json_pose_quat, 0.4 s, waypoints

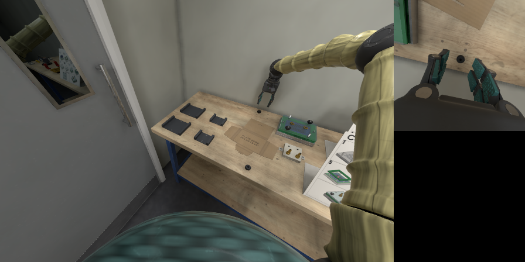R 942 -436 109, 4 -2 -100, 52 86 0, 54. Base. Camera 132 3 598, 72 3 -70, 4 -100 0
{"arm": {"position": [0.942, -0.436, 0.109], "rotation": [0.021, 0.268, 0.963, -0.007], "gripper": 0.054}, "base": [0.000, 0.000, 0.000]}

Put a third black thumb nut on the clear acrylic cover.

{"arm": {"position": [0.946, -0.432, 0.075], "rotation": [0.025, 0.259, 0.965, -0.007]}}
